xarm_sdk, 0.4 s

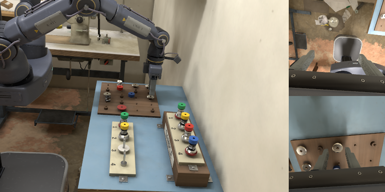R 615 -151 902, 0 -1 -100, -2 -100 1, 41. L 356 207 1123, 0 0 -100, 0 -100 0, 110. Base. Camera 430 -1270 1451, 13 88 -46, 99 -9 11
right.set_servo_cartesian([615.3, -151.3, 901.7, 179.7, 0.1, -1.1])
right.set_gripper_position(313)
left.set_servo_cartesian([356.0, 207.1, 1123.3, -180.0, 0.1, 0.0])
left.set_gripper_position(850)
base.move(0.0, 0.0, 0.0)

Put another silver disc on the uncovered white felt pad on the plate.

right.set_servo_cartesian([615.0, -152.9, 895.3, 179.9, -0.1, -1.1])
left.set_servo_cartesian([355.8, 206.7, 1123.4, -180.0, 0.1, 0.0])
